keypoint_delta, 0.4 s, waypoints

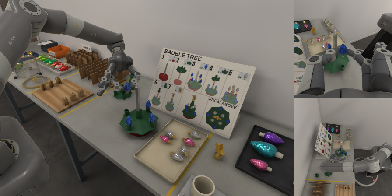R -93 385 663, 26 41 -88, -95 -7 -31, 20, tips 0 -23 176, 30 105 172, 0 20 178, -30 110 169. Base. Camera 571, -1 56 83, 100 2 0

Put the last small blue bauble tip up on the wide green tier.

R483594509493469485519474495t500505499i500506496m500494499r500501500
